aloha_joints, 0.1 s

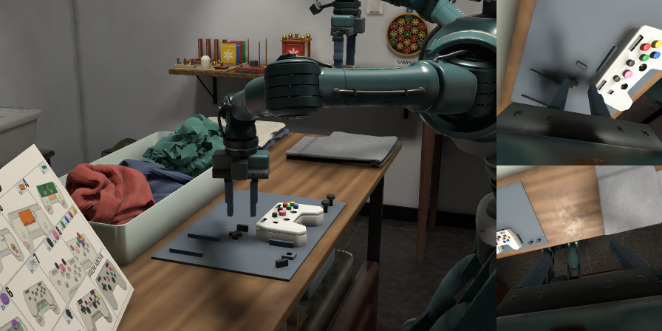R joints 123 60 -97 114 -67 103 -125, 378 -261 1130, 0 0 -100, 0 -100 0, 110. L joints 96 44 -111 100 92 -73 -17, 466 206 894, 0 0 -100, -95 -30 0, 35. Torso joints 400. Base. Camera -34 1413 1381, 36 -89 -29, -93 -37 -1
[1.674, 0.761, -1.939, 1.743, 1.599, -1.269, -0.301, 0.32, 2.138, 1.051, -1.698, 1.982, -1.164, 1.792, -2.184, 1.00, 0.400, 0.000, 0.000, 0.000]

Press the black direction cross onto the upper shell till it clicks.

[1.671, 0.781, -1.960, 1.717, 1.591, -1.246, -0.536, 0.32, 2.135, 1.053, -1.700, 1.984, -1.166, 1.789, -2.183, 1.00, 0.401, 0.000, 0.000, 0.000]
